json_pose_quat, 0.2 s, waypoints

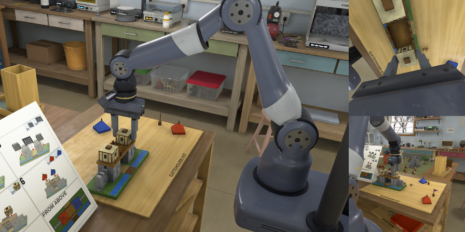R 536 105 113, 0 -1 -100, 100 7 0, 49. Base. Camera 119 879 622, 29 -85 -45, -93 -35 7
{"arm": {"position": [0.536, 0.105, 0.113], "rotation": [0.000, 0.683, 0.730, -0.004], "gripper": 0.049}, "base": [0.000, 0.000, 0.000]}

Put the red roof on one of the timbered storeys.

{"arm": {"position": [0.536, 0.105, 0.117], "rotation": [0.001, 0.683, 0.730, -0.002], "gripper": 0.055}}
